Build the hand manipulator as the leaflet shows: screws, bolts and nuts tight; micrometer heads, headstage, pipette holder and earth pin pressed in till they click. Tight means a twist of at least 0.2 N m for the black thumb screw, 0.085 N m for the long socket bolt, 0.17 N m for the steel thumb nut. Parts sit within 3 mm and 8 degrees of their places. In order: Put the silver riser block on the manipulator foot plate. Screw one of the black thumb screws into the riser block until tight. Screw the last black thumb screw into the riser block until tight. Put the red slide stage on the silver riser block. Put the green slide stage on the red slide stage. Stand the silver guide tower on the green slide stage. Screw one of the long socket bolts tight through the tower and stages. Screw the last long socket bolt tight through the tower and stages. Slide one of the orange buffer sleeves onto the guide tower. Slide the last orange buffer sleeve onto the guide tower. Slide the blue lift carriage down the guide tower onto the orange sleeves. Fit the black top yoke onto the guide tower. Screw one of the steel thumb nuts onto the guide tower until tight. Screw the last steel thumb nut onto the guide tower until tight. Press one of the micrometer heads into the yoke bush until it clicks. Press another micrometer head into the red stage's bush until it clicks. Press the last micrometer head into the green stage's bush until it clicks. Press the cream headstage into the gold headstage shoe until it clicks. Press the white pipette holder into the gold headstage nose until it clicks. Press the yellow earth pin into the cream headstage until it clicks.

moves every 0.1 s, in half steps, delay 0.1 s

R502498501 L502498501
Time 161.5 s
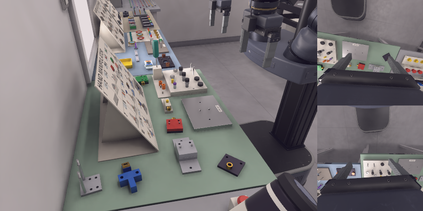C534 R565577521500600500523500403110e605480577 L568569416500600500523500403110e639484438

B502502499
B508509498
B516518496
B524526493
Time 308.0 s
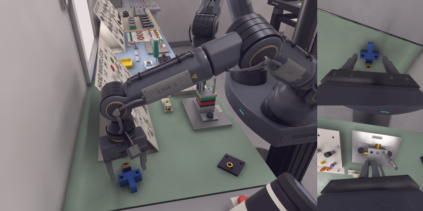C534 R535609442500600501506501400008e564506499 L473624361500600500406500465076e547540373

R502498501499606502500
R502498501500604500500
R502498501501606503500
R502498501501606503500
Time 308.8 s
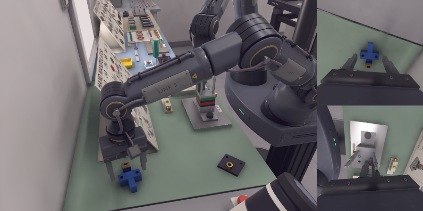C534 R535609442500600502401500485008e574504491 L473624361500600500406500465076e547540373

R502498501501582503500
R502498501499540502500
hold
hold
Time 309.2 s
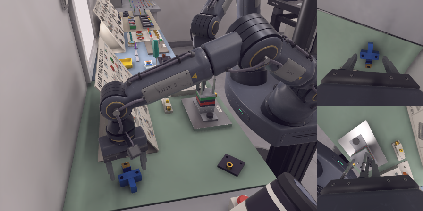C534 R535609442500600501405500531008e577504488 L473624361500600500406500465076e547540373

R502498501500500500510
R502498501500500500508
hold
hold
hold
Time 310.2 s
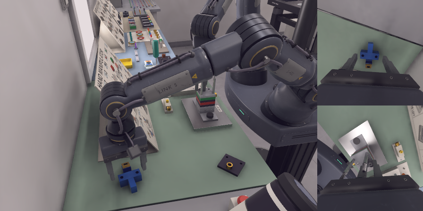C534 R535609441500600502400500501016e575504490 L473624361500600500406500465076e547540373

R502500501499394497500
R502500501499394497500
R504498502499396497500
R504498502500392500500
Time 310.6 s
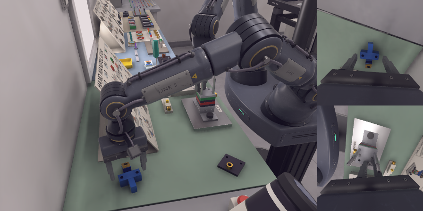C534 R535608441500600501429501430016e569505495 L473624361500600500406500465076e547540373

R501500503500394500500
R501500503501396498500
R501500503499394497500
R502500501499396497500
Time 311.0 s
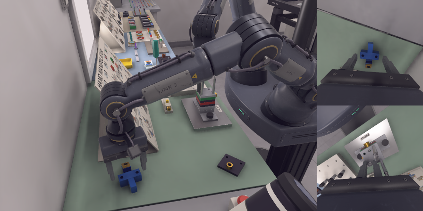C534 R535609442500600501490501401016e564506499 L473624361500600500406500465076e547540373

R502498501501396498500
R502498501500394500500
R502500501498394499500
R503500504501396498500
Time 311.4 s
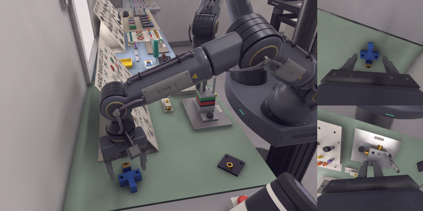C534 R535609441500600501570501429016e560508503 L473624361500600500406500465076e547540373

R501500503501394498500
R502498501501396498500
R502498501499394497500
R502500501498392499500e469518518
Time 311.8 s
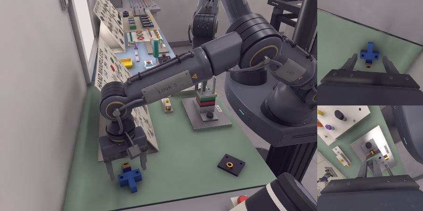C534 R535608441501600501600499499016e554511506 L473624361500600500406500465076e547540373

R501500503500394500500
R501500503500394500500
R502498501501394498500
R504498502501394498500
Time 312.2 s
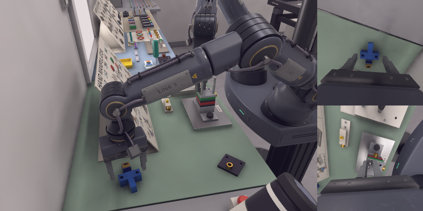C534 R535609442500600502571499570016e549514509 L473624361500600500406500465076e547540373

R502500501499394497500
R501500503499394497500
R502500501498400499500
R502498501500438500500
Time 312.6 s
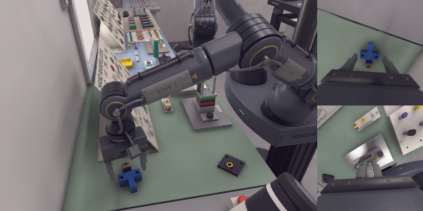C534 R535609442501600502503498600016e543518512 L473624361500600500406500465076e547540373

R502498501500476500500
hold
R501500503500500500483
R501500503500502500500
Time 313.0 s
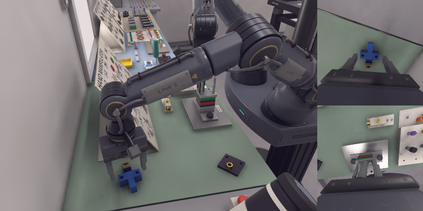C534 R535609442500600502492498600016e543519512 L473624361500600500406500465076e547540373

hold
hold
hold
hold
R502498501500508500500
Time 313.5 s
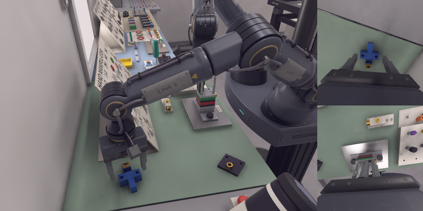C534 R535609442501600502492498600009e543519512 L473624361500600500406500465076e547540373

R502498501499544502500
R502498501499582502500
R502498501501602503500
R502498501501606503500
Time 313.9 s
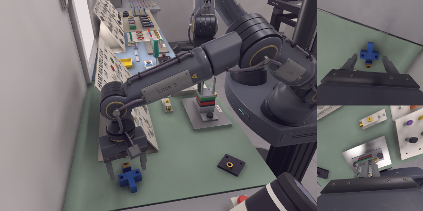C534 R535609442500600501532499595009e547516510 L473624361500600500406500465076e547540373

R502498501499606502500
R502498501499608502500e519488489
R502498501500606500500
R502498501500606500500
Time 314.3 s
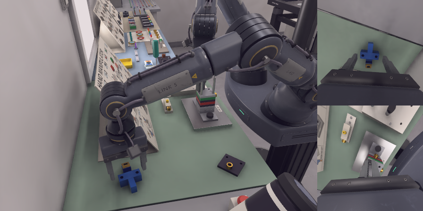C534 R535609442500600501590499544009e551512508 L473624361500600500406500465076e547540373

R502498501501606503500
R502498501501604503500
R502498501499604502500
R502498501499606502500
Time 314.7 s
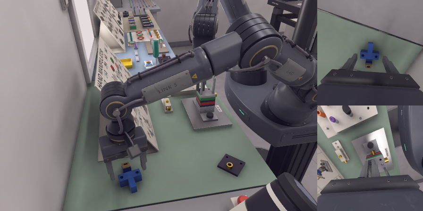C534 R535609442500600501591500459008e557509504 L473624361500600500406500465076e547540373

R502498501501608503500
R502498501501606503500
R502498501499606502500
R502498501499604502500
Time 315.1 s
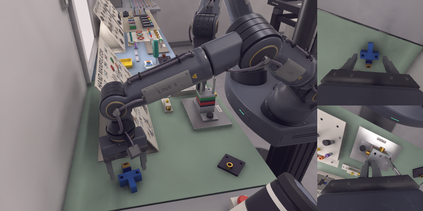C534 R535609442500600501534501406008e562507501 L473624361500600500406500465076e547540373

R502498501499604502500
R502498501499606502500
R502498501499606502500
R501498503500606500500
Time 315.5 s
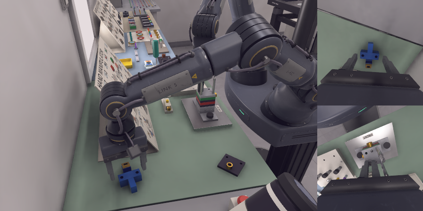C534 R535609442500600501459501409009e567505497 L473624361500600500406500465076e547540373

R501498503500608500500
R501498503501604503500
R502498501501604503500
R502500501501608503500
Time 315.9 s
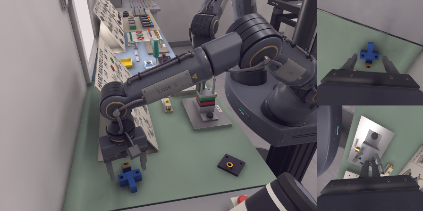C534 R535609442500600502406501465009e572504492 L473624361500600500406500465076e547540373

R502500501499608502500
R502500501499600502500
R501498503499564502500
hold
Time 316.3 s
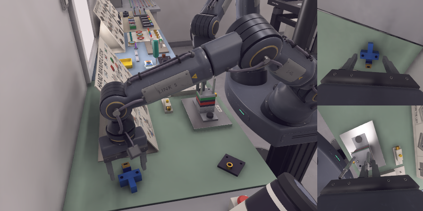C534 R535609441500600501405500530009e577504488 L473624361500600500406500465076e547540373

hold
hold
R501498503500500500510
R501498503500500500509
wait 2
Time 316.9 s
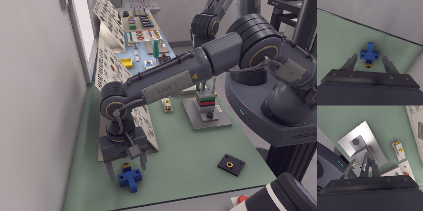C534 R535609441500600501405499532012e577504488 L474624361500600500406500465076e547540373

hold
hold
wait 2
R504488502
R504476502500496500500
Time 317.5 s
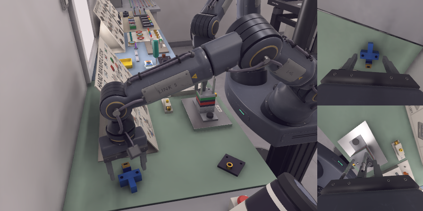C534 R535607442500600501405499531018e578503489 L473624361500600500406500465076e547540373

R502472505500476500500
R503474508500452500503
R503482508500428500500
R503492508501410498500
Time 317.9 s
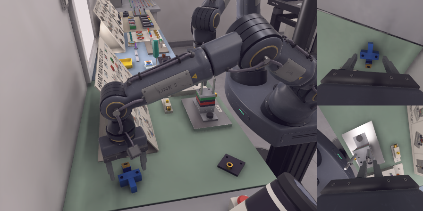C534 R535603443499600501400500492018e577502494 L474624361500600500406500465076e547540373

R502498510501402498500
R504500511499400497500
R504498511498400499500
R504498511498400499503
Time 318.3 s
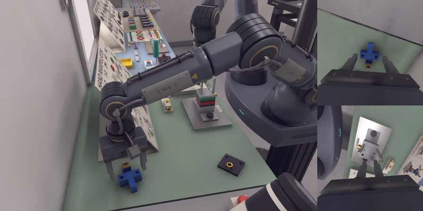C534 R535602444500600501432500427024e573503499 L473624361500600500406500465076e547540373

R504500511500398500500
R504500511500400500500
R504498511500400500500
R503498512501400498503
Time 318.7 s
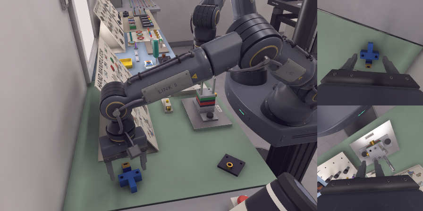C534 R536602446499600500490500401024e570503504 L473624361500600500406500465076e547540373

R503500512501398498500
R504500511500402500500
R504500511498402499500
R504498511498402499503
